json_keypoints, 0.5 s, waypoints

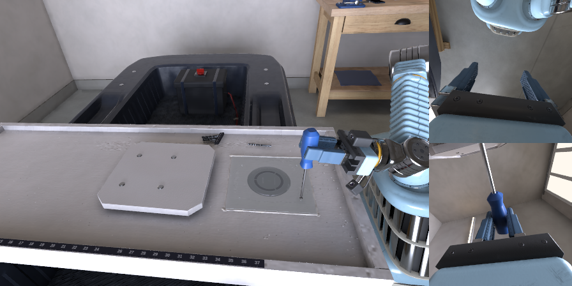R 449 -644 940, 13 -97 19, 99 13 1, 29. L 311 -32 962, 0 0 -100, 0 100 0, 94. Camera 925 -758 1298, -80 -14 -59, -13 99 -7
{"right": {"points": [433.3, -527.1, 916.9, 424.5, -647.0, 939.7, 472.9, -640.6, 940.1]}, "left": {"points": [311.3, -31.8, 1081.6, 311.0, 25.3, 961.7, 310.9, -88.7, 961.5]}}

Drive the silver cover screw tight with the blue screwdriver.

{"right": {"points": [387.5, -543.2, 915.7, 440.6, -648.9, 938.0, 457.7, -638.5, 937.9]}, "left": {"points": [311.1, -31.5, 1081.5, 311.1, 25.5, 961.5, 311.0, -88.5, 961.5]}}
